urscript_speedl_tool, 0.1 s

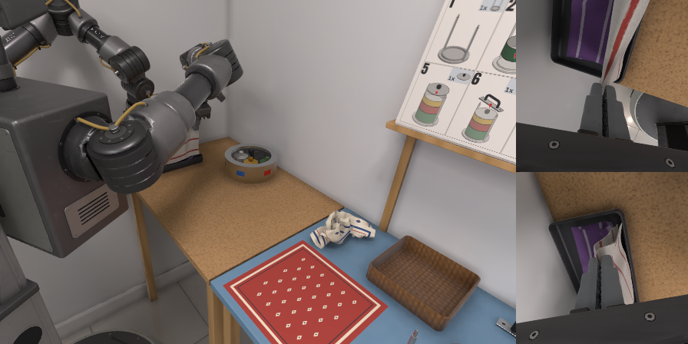R -221 452 1133, -20 95 25, 58 32 -75, 2. L -394 451 1001, -20 95 26, 58 32 -75, 3. Base. Camera 1418, 2 49 87, 100 -5 0

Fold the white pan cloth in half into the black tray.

speedl(in_tool([-0.012, -0.203, 0.096, 0.51, 0.02, 0.01]), a=5) # right
rq_move(255) # right
speedl(in_tool([-0.006, -0.199, 0.094, 0.54, 0.03, 0.00]), a=5) # left
rq_move(243) # left
set_base([0.000, 0.000, 0.00])
